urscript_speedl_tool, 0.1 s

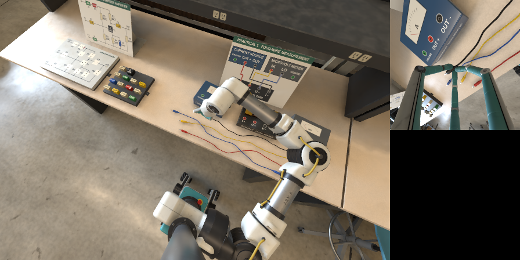R 35 751 395, -18 92 34, -40 25 -88, 6, tips 0 -13 199, 2 5 196, -8 4 198. Base. Camera 849, 0 93 36, 100 0 0

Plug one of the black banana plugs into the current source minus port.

speedl(in_tool([0.068, -0.113, -0.106, 1.11, 0.43, -0.34]), a=5)
rq_move(240)
set_thumb([0.000, 0.016, -0.011])
set_index([-0.015, -0.015, -0.009])
set_middle([0.016, -0.010, -0.010])
set_base([0.000, 0.000, 0.00])
